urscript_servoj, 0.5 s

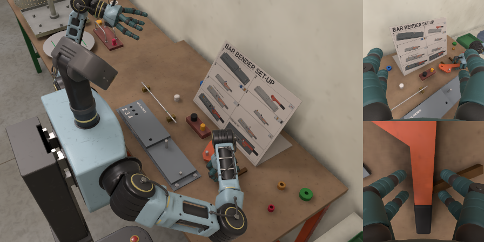R joints 56 34 -71 101 56 -90 82, 469 -112 28, 11 0 -99, 93 -36 10, 47, tips 19 -32 131, 19 32 131, -19 32 131, -19 -32 131. L joints 3 56 58 122 -73 91 -93, 389 369 437, 74 -57 -36, -55 -82 16, 112, tips 19 66 131, 19 -66 131, -19 -66 131, -19 66 131. Torso joints 767. Base. Camera -56 -689 1145, 35 59 -73, 86 -51 0
servoj([0.9689, 0.5940, -1.2474, 1.7575, 0.9847, -1.5665, 1.4314]) # right
rq_move(147) # right
set_thumb([0.019, -0.032, 0.131]) # right
set_index([0.019, 0.032, 0.131]) # right
set_middle([-0.019, 0.032, 0.131]) # right
set_ring([-0.019, -0.032, 0.131]) # right
servoj([0.0555, 0.9715, 1.0076, 2.1306, -1.2734, 1.5825, -1.6172]) # left
rq_move(0) # left
set_thumb([0.019, 0.066, 0.131]) # left
set_index([0.019, -0.066, 0.131]) # left
set_middle([-0.019, -0.066, 0.131]) # left
set_ring([-0.019, 0.066, 0.131]) # left
set_torso([0.767])
set_base([0.000, 0.000, 0.0000])

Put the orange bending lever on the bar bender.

servoj([0.9670, 0.5943, -1.2479, 1.7593, 0.9826, -1.5647, 1.4331]) # right
rq_move(172) # right
set_thumb([0.019, -0.026, 0.131]) # right
set_index([0.019, 0.027, 0.131]) # right
set_middle([-0.019, 0.027, 0.131]) # right
set_ring([-0.019, -0.027, 0.131]) # right
set_base([0.000, 0.000, 0.0002])
